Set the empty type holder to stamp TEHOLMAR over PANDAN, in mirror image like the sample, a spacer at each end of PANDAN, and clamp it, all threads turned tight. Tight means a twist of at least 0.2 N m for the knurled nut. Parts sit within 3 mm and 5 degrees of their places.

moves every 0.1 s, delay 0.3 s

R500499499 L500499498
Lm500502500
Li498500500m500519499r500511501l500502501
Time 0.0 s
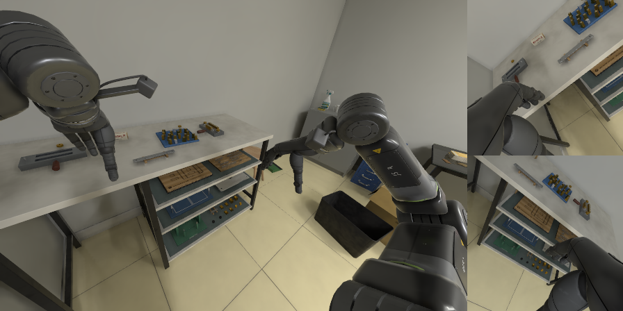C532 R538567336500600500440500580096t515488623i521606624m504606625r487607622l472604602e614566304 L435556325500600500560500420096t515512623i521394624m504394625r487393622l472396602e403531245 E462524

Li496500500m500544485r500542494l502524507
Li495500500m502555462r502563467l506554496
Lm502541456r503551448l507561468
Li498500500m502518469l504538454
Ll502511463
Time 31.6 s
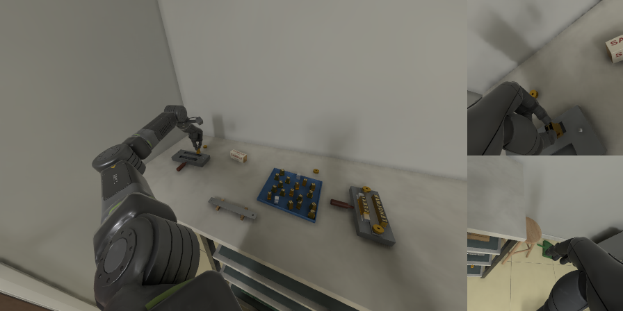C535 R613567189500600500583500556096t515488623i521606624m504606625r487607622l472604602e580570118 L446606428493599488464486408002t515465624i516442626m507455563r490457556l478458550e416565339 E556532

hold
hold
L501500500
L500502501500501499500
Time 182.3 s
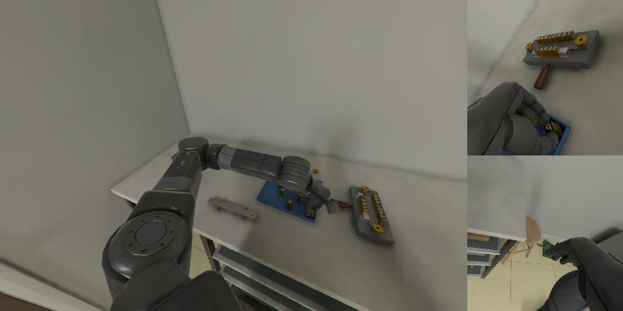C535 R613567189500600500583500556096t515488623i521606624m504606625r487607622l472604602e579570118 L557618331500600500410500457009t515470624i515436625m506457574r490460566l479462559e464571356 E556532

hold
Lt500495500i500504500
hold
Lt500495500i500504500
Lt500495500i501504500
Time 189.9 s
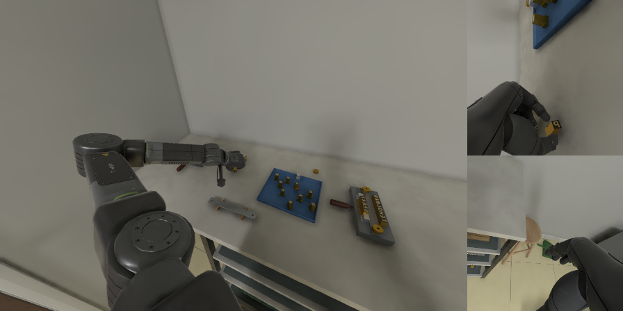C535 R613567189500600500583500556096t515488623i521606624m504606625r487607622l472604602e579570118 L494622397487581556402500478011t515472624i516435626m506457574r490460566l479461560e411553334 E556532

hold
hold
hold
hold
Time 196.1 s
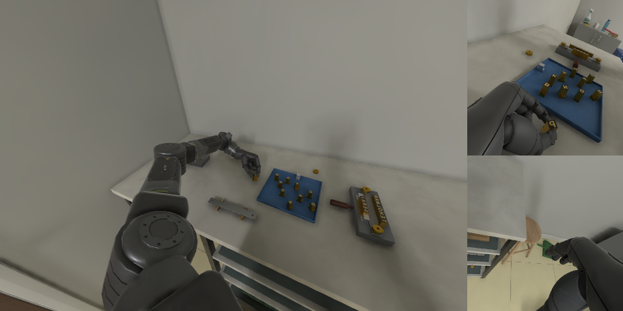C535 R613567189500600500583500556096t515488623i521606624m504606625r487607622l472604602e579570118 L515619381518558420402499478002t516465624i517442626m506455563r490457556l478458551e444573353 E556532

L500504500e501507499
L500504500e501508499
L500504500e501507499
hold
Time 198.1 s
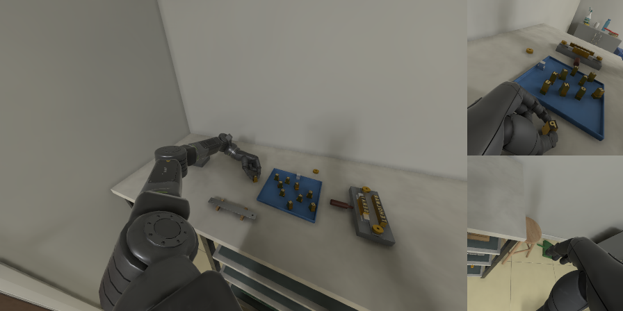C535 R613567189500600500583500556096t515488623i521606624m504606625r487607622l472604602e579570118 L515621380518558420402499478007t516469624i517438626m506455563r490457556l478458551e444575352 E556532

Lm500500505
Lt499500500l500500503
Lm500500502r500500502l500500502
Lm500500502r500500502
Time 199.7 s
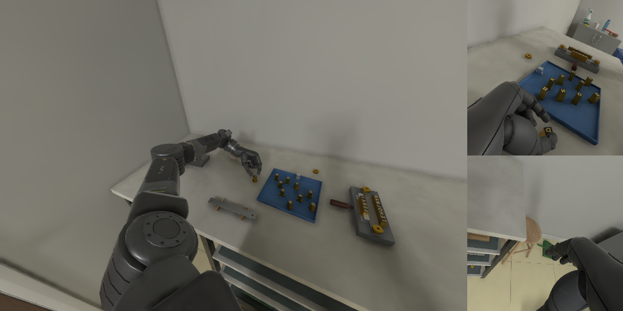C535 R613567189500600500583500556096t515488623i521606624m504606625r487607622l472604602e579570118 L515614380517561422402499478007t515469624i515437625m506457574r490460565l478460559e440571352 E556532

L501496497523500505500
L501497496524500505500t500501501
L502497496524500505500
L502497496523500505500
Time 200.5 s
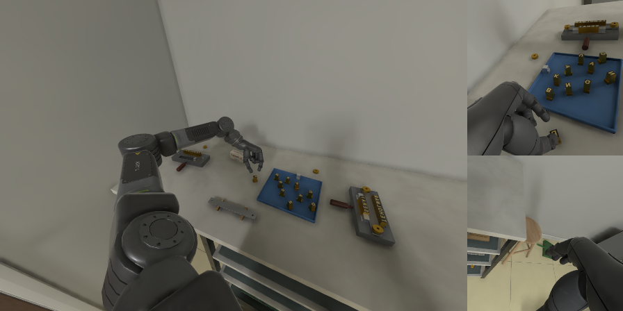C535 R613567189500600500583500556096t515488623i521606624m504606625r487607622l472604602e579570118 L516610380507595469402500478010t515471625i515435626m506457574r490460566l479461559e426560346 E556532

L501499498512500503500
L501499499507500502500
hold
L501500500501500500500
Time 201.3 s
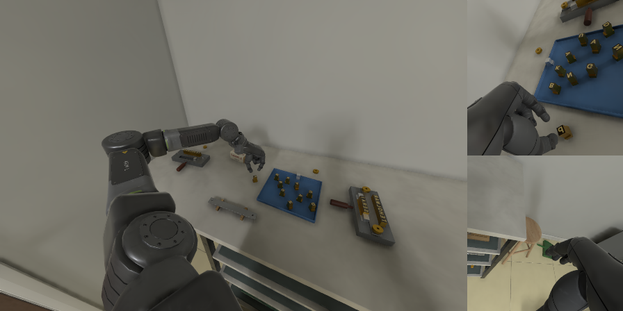C535 R613567189500600500583500556096t515488623i521606624m504606625r487607622l472604602e579570118 L516610380500600500403500478010t515470625i515435626m506457574r490460566l479461559e422557343 E556532

hold
L500500501
hold
hold
L501500500
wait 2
L501499500500501500500
L500498500
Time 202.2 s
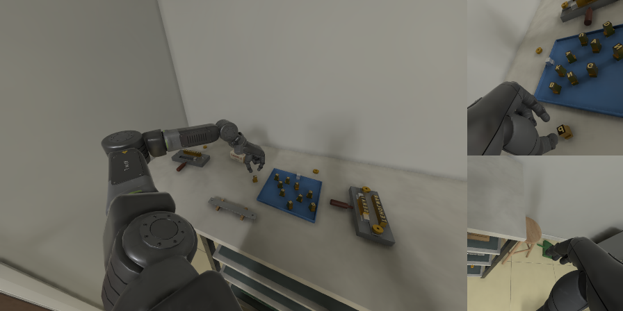C535 R613567189500600500583500556096t515488623i521606624m504606625r487607622l472604602e579570118 L516611380500600500403500478010t515470625i515435626m506457574r490460566l479461559e422557343 E556532

L500499501500502500500
L500502501500503501500
L501504501
L501504500
L501502500500501500500
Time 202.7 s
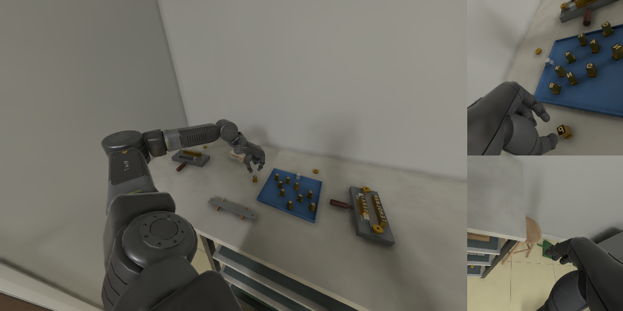C535 R613567189500600500583500556096t515488623i521606624m504606625r487607622l472604602e579570118 L516610380500600500402500480010t515470625i515435626m506457574r490460566l479461559e422557343 E556532

hold
hold
L500500500
hold
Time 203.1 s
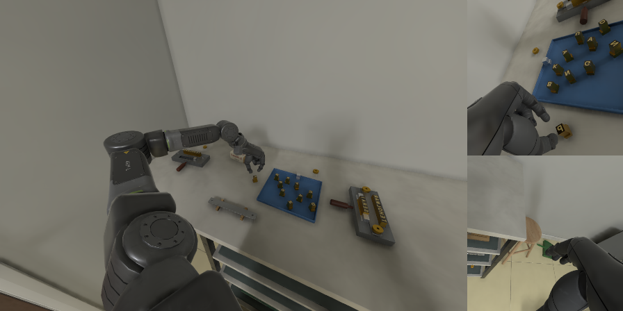C535 R613567189500600500583500556096t515488623i521606624m504606625r487607622l472604602e579570118 L516612380500600500402500482010t515470625i515435626m506457574r490460566l479461559e423557344 E556532

L500502499
L501506498501499500500
L501509497
L501511496
L501512497500499500500
L501513499
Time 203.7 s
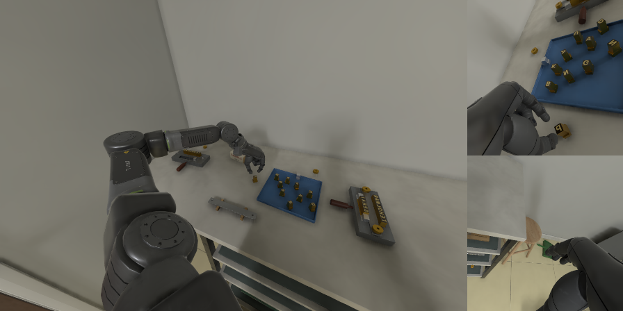C535 R613567189500600500583500556096t515488623i521606624m504606625r487607622l472604602e579570118 L516614380500600500402500481010t515470625i515435626m506457574r490460566l479461559e423557344 E556532

L501511500
L501507501
L500504500
hold
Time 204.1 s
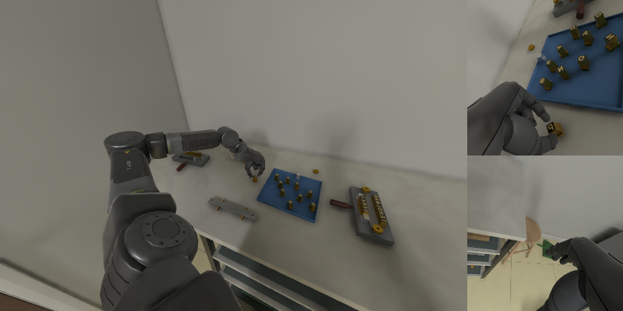C535 R613567189500600500583500556096t515488623i521606624m504606625r487607622l472604602e579570118 L516618379500600500402500480010t515470625i515435626m506457574r490460566l479461559e423557344 E556532

hold
hold
Lt501494500i501507500
hold
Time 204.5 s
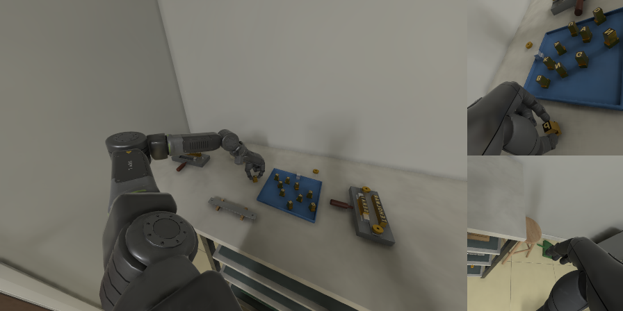C535 R613567189500600500583500556096t515488623i521606624m504606625r487607622l472604602e579570118 L516620379500600501402500480010t515470625i515435626m506457574r490460566l479461559e423558344 E556532

Lt500494500i501507500
Lt500498499i500503499
Lt500493497i501508497m500500499r500500499
Lt501488496i502513495m500500497r500500497l500500498
Lt502484495i503515495
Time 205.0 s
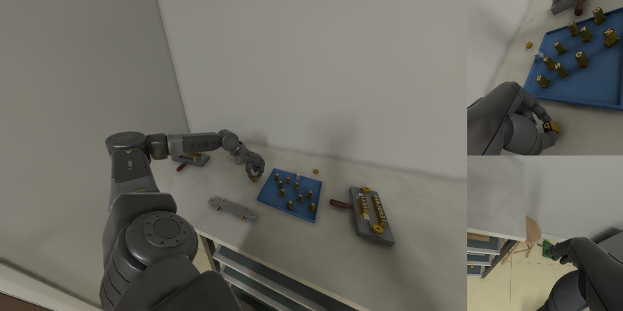C535 R613567189500600500583500556096t515488623i521606624m504606625r487607622l472604602e579570118 L516620379500600501402500480003t515467625i516441626m506457574r490460566l479461559e423558344 E556532

Lm500500497r500500497l501500497
L501497500i502514495m500500497r500500497
L501492500m500500497l501500498
L501484500m500500497r500500497l500500498
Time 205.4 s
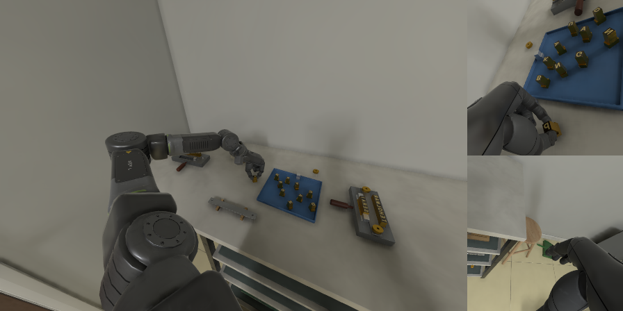C535 R613567189500600500583500556096t515488623i521606624m504606625r487607622l472604602e579570118 L516620379500600501402500480002t515466624i517442626m506457571r490460563l479461557e423558344 E556532

L500475500
L497469502500499499500m500500497r500499497l500500498
L491470505500497499500
L480478510500493499500m500500497r500499498l500499498
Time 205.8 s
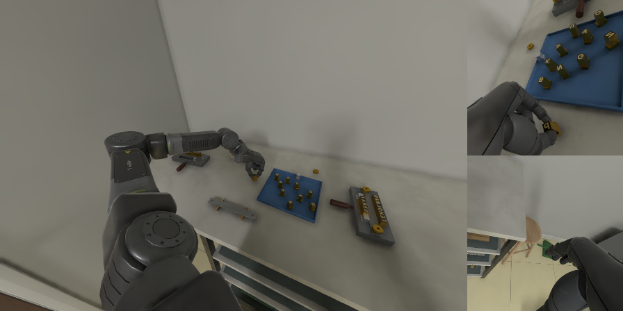C535 R613567189500600500583500556096t515488623i521606624m504606625r487607622l472604602e579570118 L516616379500600501402500480002t515466624i516442626m506456568r490460560l479460555e422557343 E556532

L467488517500488499500e479489483
L456495523501484498500e476484478
L448498527501481497500m500499498r499499499l500499499e474483474
L444500528501480498500
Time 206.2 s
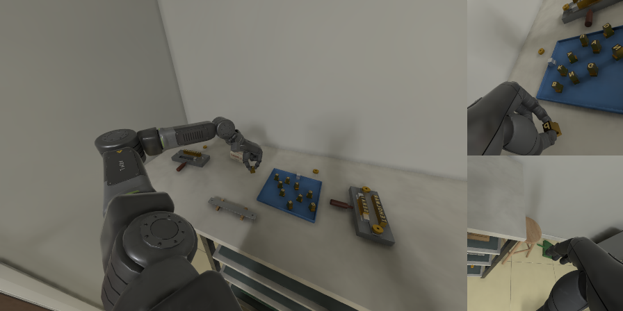C535 R613567189500600500583500556096t515488623i521606624m504606625r487607622l472604602e579570118 L510606381501600501403501474002t515466624i516442626m506456565r490459558l479460552e417553339 E556532

L443499529501480498500
L443499529502480498500r500499499l500499499
L444499529502480498500
L445500529502480498500
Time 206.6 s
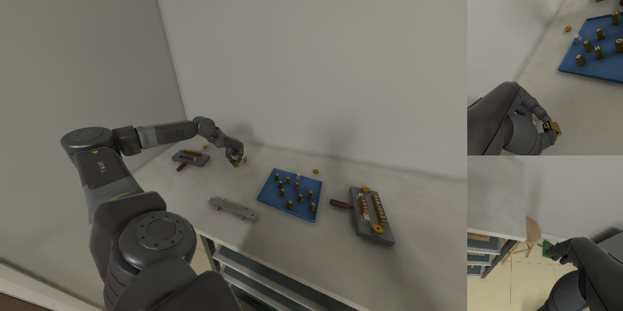C535 R613567189500600500583500556096t515488623i521606624m504606625r487607622l472604602e579570118 L490606392504600503413505451002t515466624i516442626m506455563r490458557l478459551e408546329 E556532

L444500529502479498500
L444500529502479499500
L445499528503480499500
L448501527503481499500
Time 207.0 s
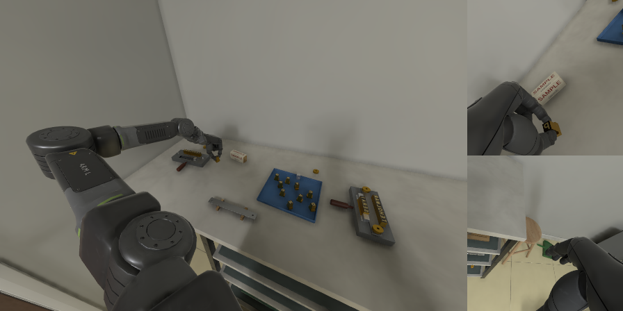C535 R613567189500600500583500556096t515488623i521606624m504606625r487607622l472604602e579570118 L468606404506600506430509429002t515466624i516442626m506455563r490458556l478458551e403543322 E556532

L454503524503484499500
L465504518502487500500
L478504512501492500500
L490502506501496500500
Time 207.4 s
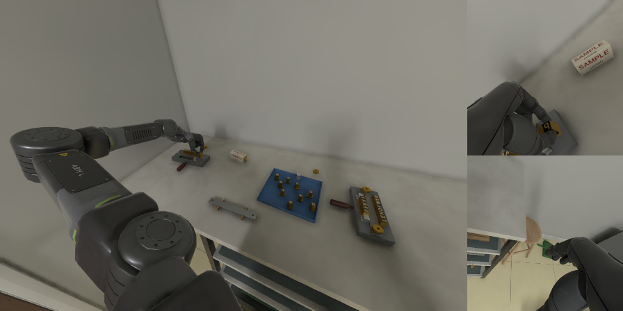C535 R613567189500600500583500556096t515488623i521606624m504606625r487607622l472604602e580570118 L446606415507599511452513413002t515466624i516442626m506455563r490458556l478458551e402542320 E556532

hold
L501499500500499501500
hold
hold
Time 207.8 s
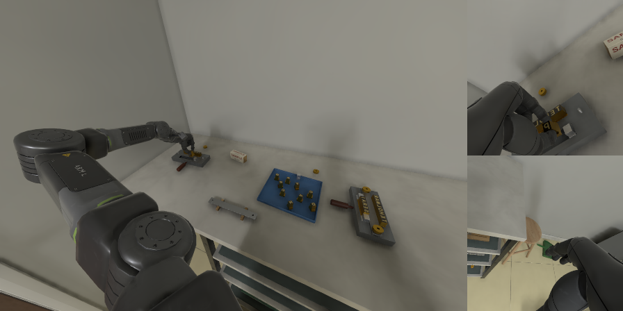C535 R613567189500600500583500556096t515488623i521606624m504606625r487607622l472604602e580570118 L438608420506599513461515409002t515466624i516442626m506455563r490458556l478458551e402543320 E556532

hold
L501502500501499500500
L502504500502498499500
L502505499503497499500
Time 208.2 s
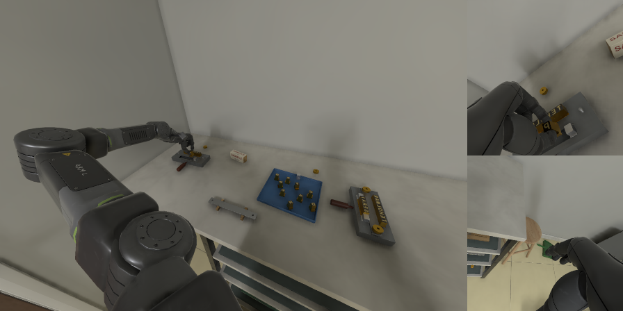C535 R613567189500600500583500556096t515488623i521606624m504606625r487607622l472604602e580570118 L438608420505599513461514409002t515466624i516442626m506455563r490458556l478458551e402542321 E556532

L502505499
L502505499
L503506499
L502505500
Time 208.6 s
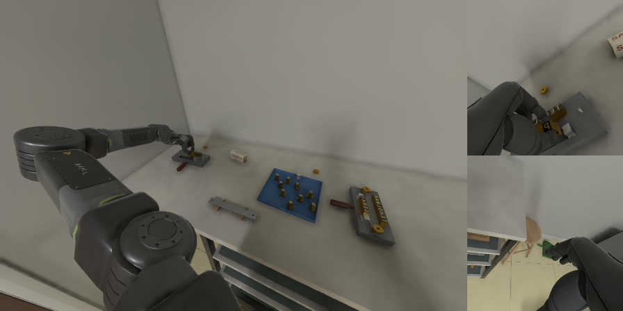C535 R613567189500600500583500556096t515488623i521606624m504606625r487607622l472604602e580570118 L438610420506598516464517408002t515466624i516442626m506455563r490458556l478458551e402541321 E556532

L501505500
L501504500
L502505500
L501503499
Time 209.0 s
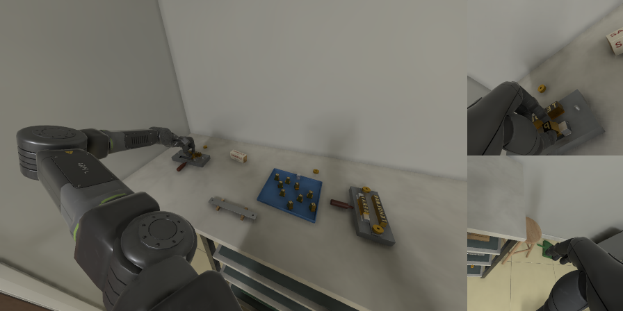C535 R613567189500600500583500556096t515488623i521606624m504606625r487607622l472604602e580570118 L438613419506598516464517408002t515466624i516442626m506455563r490458556l478458551e403542321 E556532

L500502497
L501500498498500501500
L502501500496500502500
L503503502494500503500
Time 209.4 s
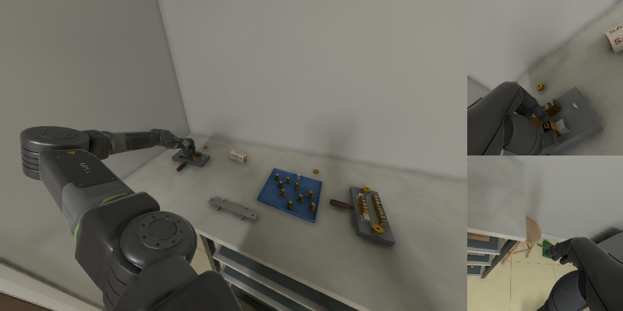C535 R613567189500600500583500556096t515488623i521606624m504606625r487607622l472604602e580570118 L438614419506598516464517408002t515465624i516442626m506455563r490458556l478458551e403542321 E556532

L504504502492500503500
L504504503492500503500
L503504502494500502500
L502502501497500502500
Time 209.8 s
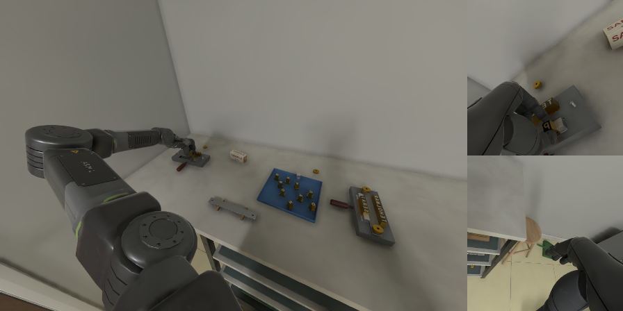C535 R613567189500600500583500556096t515488623i521606624m504606625r487607622l472604602e580570118 L439616419503600509464510407002t515465624i516442626m506455563r490458556l478458551e404543324 E556532

hold
hold
Lt502487496r500499500
Lt501494498i501507498
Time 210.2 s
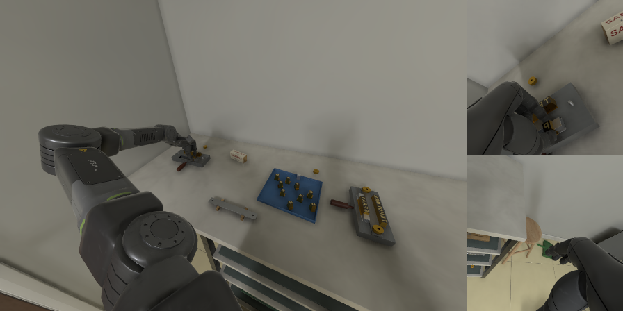C535 R613567189500600500583500556096t515488623i521606624m504606625r487607622l472604602e580570118 L439617420500600504464504407002t515465624i516442626m506455563r490458556l478458551e406543326 E556532

L502500500t500501500i500499500r500501500
Lr500501500
L501499499t500501500i500499500
L501494500t501502500i500498500
L501489500t500503500i499497500
L503483499500501500500t500504500i499496499m500500502r500500503l500501501
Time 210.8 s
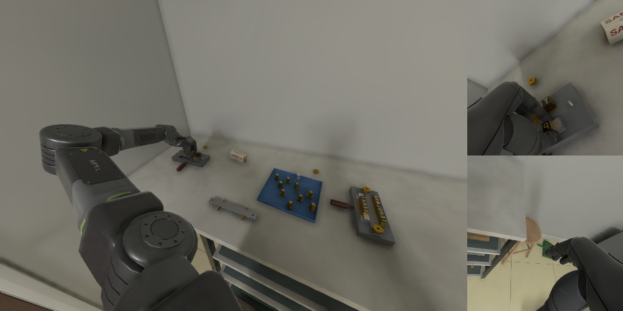C535 R613567189500600500583500556096t515488623i521606624m504606625r487607622l472604602e580570118 L439617420500600504464504407005t515467624i516440626m506455563r490458556l478458551e406543327 E556532

L506479497500502500500t500502500m500501507r500501504l501502505
L516483491500507500500i500499500m500501505r500502508l500502504
L527489484499512500500m500503505r500501506l501502506
L541495477499518500500i500501500m500502504
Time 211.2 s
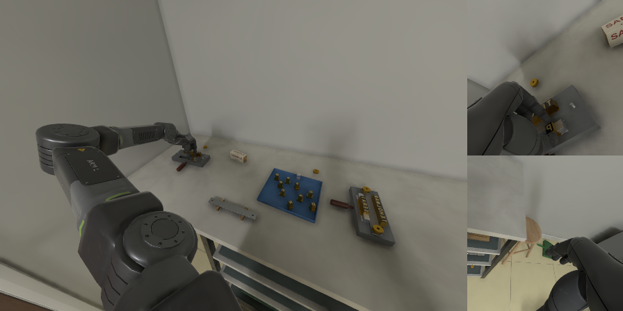C535 R613567189500600500583500556096t515488623i521606624m504606625r487607622l472604602e580570118 L440613419500600503463503407009t515470624i515436626m506455564r490458557l478458551e406542325 E556532

L550498471499523500500r500500502l501501504
L555500468500526500500r500500502
L557499467500526500500m500499502
L558499467499526500500
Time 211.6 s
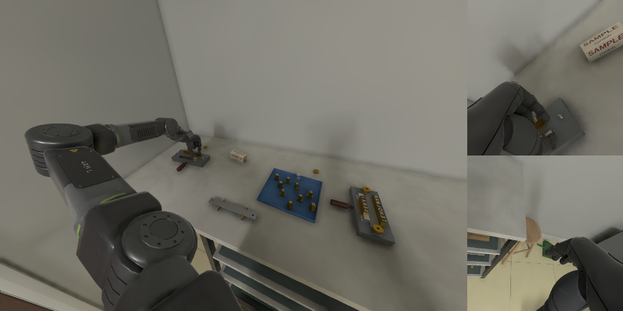C535 R613567189500600500583500556096t515488623i521606624m504606625r487607622l472604602e580570118 L451609413501600503447503415009t515470624i515436626m507459571r490460564l479461558e404542324 E556532

L559499466499527500500
L558500466499527500500m500499501
L557500467499526500500
L558500466499526500500m500499501
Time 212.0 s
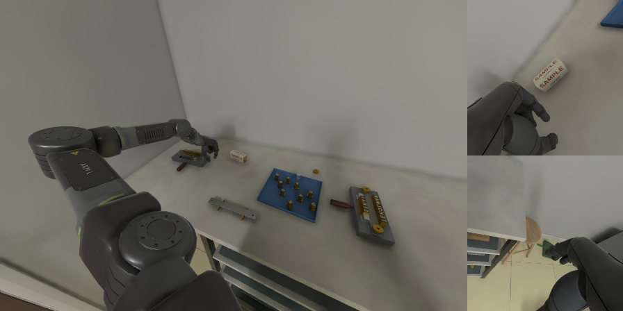C535 R613567189500600500583500556096t515488623i521606624m504606625r487607622l472604602e580570118 L473609399501600502420502439009t515470624i515436625m507458573r490460566l479461559e406545327 E556532

L558499466499527500500
L557499467500527500500
L557500467500526500500
L558500467500526501500
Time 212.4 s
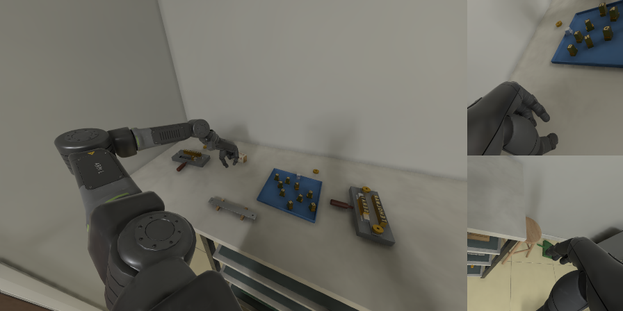C535 R613567189500600500583500556096t515488623i521606624m504606625r487607622l472604602e579570118 L495609386502600501404502472009t515470624i515436625m507457574r490460566l479461559e412551335 E556532

L557500467499526501500
L557500467499526500500
L557500467500526500500
L557500467500526500500e557520522
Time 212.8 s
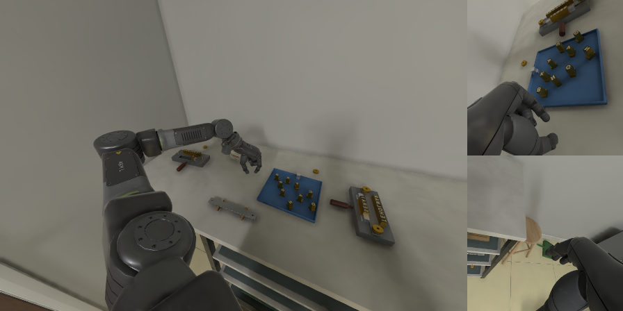C535 R613567189500600500583500556096t515488623i521606624m504606625r487607622l472604602e579570118 L517609372501600501400501508009t515470624i515436625m507457574r490460566l479461559e426559346 E556532

L556500467500526500500e560518518
L551503470500524500500e558514513
L543507474500520500500
L530507482500514500500
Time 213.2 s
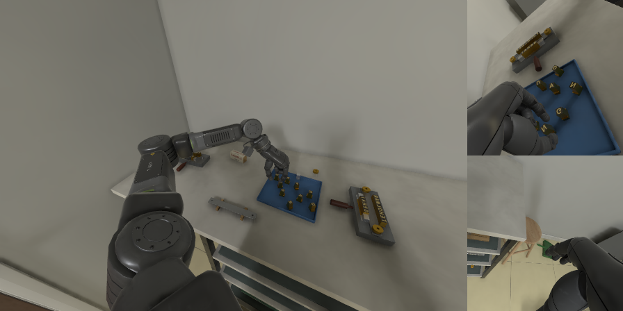C535 R613567189500600500583500556096t515488623i521606624m504606625r487607622l472604602e579570118 L539609359500600500410500543009t515470624i515436625m507457574r490460566l479461559e447568354 E556532

L516505490500508500500
L506502496
hold
hold
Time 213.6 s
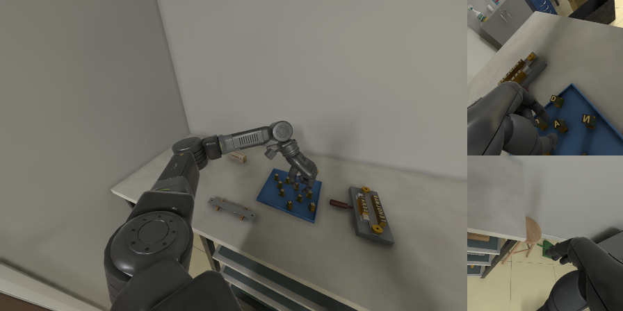C535 R613568189500600500583500556096t515488623i521606624m504606625r487607622l472604602e579570118 L554612350500600500423500564009t515470624i515436625m507457574r490460566l479461559e463572356 E556532

hold
hold
hold
hold
L499499501
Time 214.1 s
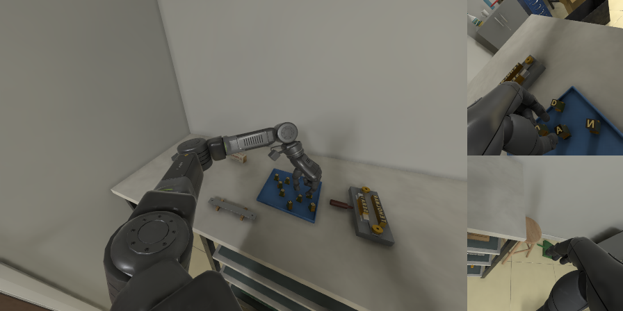C535 R613568189500600500583500556096t515488623i521606624m504606625r487607622l472604602e579570118 L555612349500600500424500565009t515470624i515436625m507457574r490460566l479461559e464572356 E556532

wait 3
L498504499
L496509498
L496514498
L497514498
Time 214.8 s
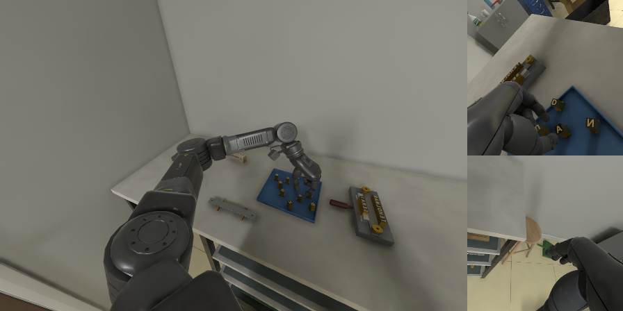C535 R613568189500600500583500556096t515488623i521606624m504606625r487607622l472604602e579570118 L555612349500600500424500565009t515470624i515436625m507457574r490460566l479461559e463572356 E556532

L498511499
L499507500
L500504500
hold
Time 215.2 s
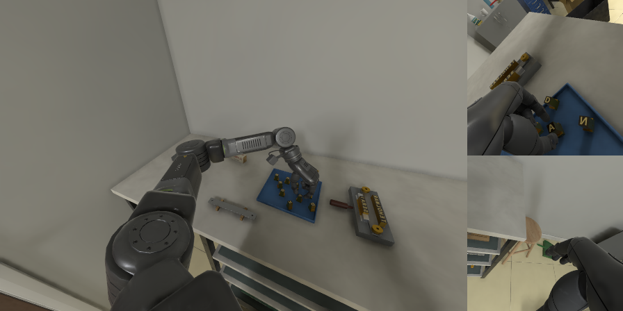C535 R613568189500600500583500556096t515488623i521606624m504606625r487607622l472604602e579570118 L554617348500600500424500565009t515470624i515436625m507457574r490460566l479461559e462574356 E556532

hold
hold
Lt500495500i501505500
hold
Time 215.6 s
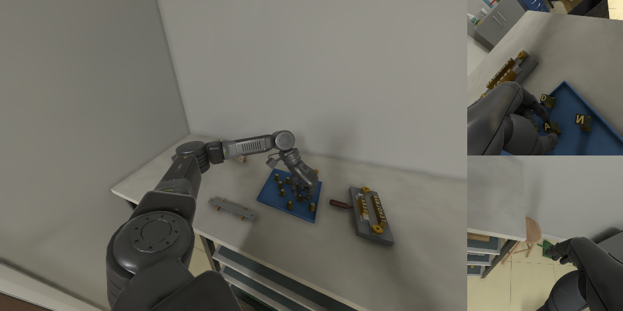C535 R613568189500600500583500556096t515488623i521606624m504606625r487607622l472604602e579570118 L554619348500600500424500565009t515470624i515436625m507457574r490460566l479461559e462574356 E556532

Lt500495500i501505500
Lt500495500i500506500
Lt500497499i500504499
Lt501491497i501509497m500500498r500500498l500499498
Lt502486495i503514494m500500497r500500497l501500497
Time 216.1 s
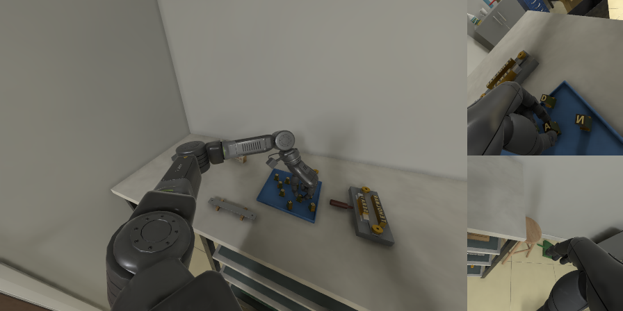C535 R613568189500600500583500556096t515488623i521606624m504606625r487607622l472604602e579570118 L554619348500600500424500565003t515466625i516440626m507457574r490460566l479461559e462574356 E556532

Lm500500497l501500497
L499496500t501485495i502514495m500500497r500500497l501499497
L499492500m500500497r500500497l501500497
L500483500m500500497l500500498
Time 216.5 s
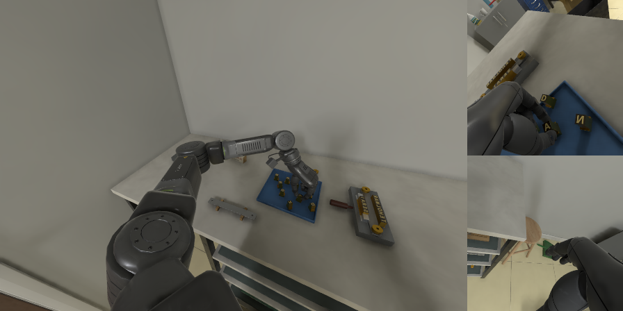C535 R613568189500600500583500556096t515488623i521606624m504606625r487607622l472604602e579570118 L554619348500600500424500565001t515465624i517442625m507456571r490460563l479461557e462574356 E556532

L499475500m500500497r500500497l500500498
L495471503500498500500
L488473507500494500500m500500497r500499497l500499498
L476481514500489499500
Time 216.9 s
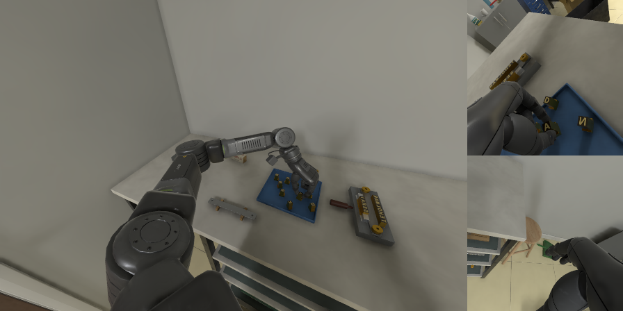C535 R613568189500600500583500556096t515488623i521606624m504606625r487607622l472604602e579570118 L554613348500600500424500565001t515465624i516441625m507456568r490460560l479461554e462573356 E556532

L464489522499484499500t502486495m500500497
L453496528499480499500m500499498r499499499l500499499
L448499531499477498500
L445500532499476498500
